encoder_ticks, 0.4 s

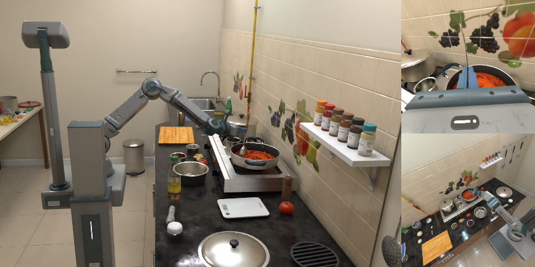R joints 65 45 -37 90 138 48 53, 157 -763 304, 40 -89 -21, -91 -41 -1, 1. Torso joints 581. Base. Camera -1566 -272 861, 94 -14 -31, -14 -99 3
2789,2565,1630,3076,3623,2593,2655,1,581,0,0,2048

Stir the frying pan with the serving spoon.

2785,2661,1662,2866,3611,2465,2741,0,581,0,0,2048
